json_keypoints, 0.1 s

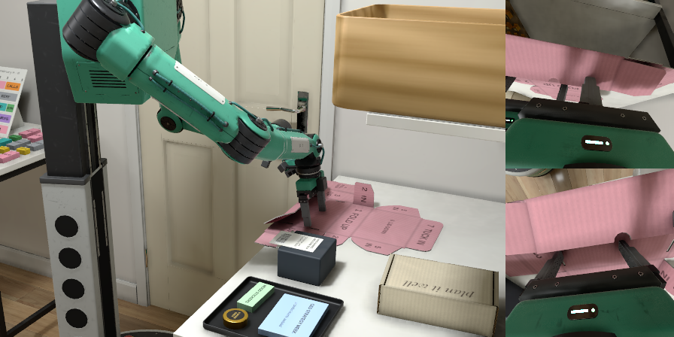R 538 136 16, 17 -6 -98, 34 94 0, 110. L 525 264 44, 55 -19 -81, 34 94 1, 0. Base. Camera 545 -1506 749, -11 93 -34, 99 12 1
{"right": {"points": [517.4, 143.6, 134.2, 515.6, 75.4, 16.1, 559.5, 197.3, 16.1]}, "left": {"points": [459.8, 287.5, 142.1, 528.7, 273.5, 44.4, 521.8, 254.7, 44.3]}, "base": [0.0, 0.0, 0.000]}

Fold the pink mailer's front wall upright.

{"right": {"points": [515.0, 142.7, 115.5, 512.5, 74.6, -2.8, 555.6, 197.2, -2.8]}, "left": {"points": [469.0, 285.0, 121.7, 537.4, 271.1, 23.6, 530.4, 251.9, 23.5]}}
